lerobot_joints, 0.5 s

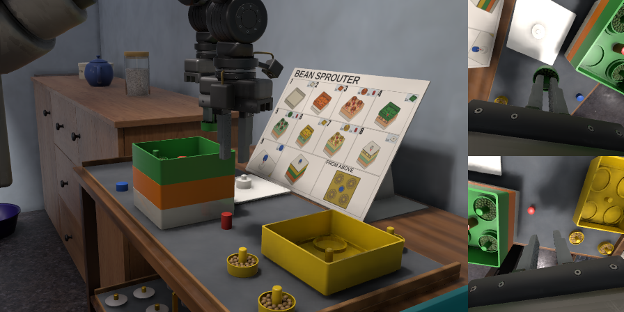R joints 121 27 -111 119 -71 21 -26, 459 -188 159, 0 0 -100, 44 -90 0, 25. L joints 120 6 -115 88 -69 30 -85, 548 77 177, 0 0 -100, -97 -25 0, 10. Torso joints 643. Camera 99 -833 341, 47 85 -24, 88 -48 1
{"right_j1.pos": 121.1, "right_j2.pos": 27.4, "right_j3.pos": -111.5, "right_j4.pos": 119.0, "right_j5.pos": -70.8, "right_j6.pos": 20.9, "right_j7.pos": -26.2, "right_grip.pos": 23, "left_j1.pos": 120.0, "left_j2.pos": 6.3, "left_j3.pos": -115.4, "left_j4.pos": 88.0, "left_j5.pos": -69.1, "left_j6.pos": 30.4, "left_j7.pos": -84.6, "left_grip.pos": 10, "t1.pos": 643.4}

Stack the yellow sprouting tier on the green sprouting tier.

{"right_j1.pos": 117.0, "right_j2.pos": 36.0, "right_j3.pos": -118.1, "right_j4.pos": 107.4, "right_j5.pos": -72.9, "right_j6.pos": 17.2, "right_j7.pos": -25.8, "right_grip.pos": 23, "left_j1.pos": 120.0, "left_j2.pos": 1.5, "left_j3.pos": -106.9, "left_j4.pos": 97.8, "left_j5.pos": -69.6, "left_j6.pos": 27.7, "left_j7.pos": -68.4, "left_grip.pos": 0, "t1.pos": 644.3}
